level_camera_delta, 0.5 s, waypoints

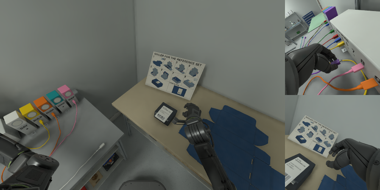R 232 498 335, -2 85 52, 48 -45 76, 21, tips 13 22 104, 20 56 106, 5 57 105, -8 34 56, -18 33 50. L -731 601 119, -20 97 15, 59 0 81, 8, tips 12 -28 104, 20 -48 106, 4 -50 105, -8 -36 47, -18 -35 43. Base. Head 0 48. Camera 1514, 0 74 67, 100 0 0

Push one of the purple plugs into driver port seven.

R500500499499500501501t500499501i500500500m500500500l501500499 L470508526499495500492t504477490i497513495m500511495r500500500l500500500 B500500500
